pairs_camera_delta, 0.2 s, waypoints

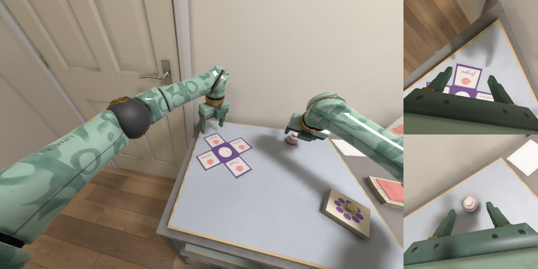R 380 0 538, 30 29 91, 84 36 -40, 70. L 45 -31 593, -1 71 70, 87 -34 36, 82. Base. Camera 446, 0 -74 -67

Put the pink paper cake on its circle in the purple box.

R: position x=+2 y=-2 z=+4 grip=-3 | L: position x=+0 y=+0 z=+0 | base forward=+0 left=+0 turn_left=+0.0
